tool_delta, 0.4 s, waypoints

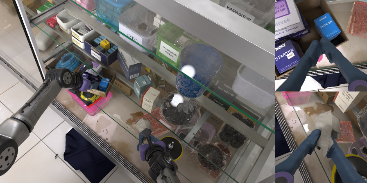R 99 866 395, -19 59 78, 97 0 23, 2. L -112 852 612, 46 76 45, 81 -16 -57, 0. Camera 906, 7 82 57, 100 -8 0

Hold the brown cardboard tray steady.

R513458513507500495498 L498500502500500500500
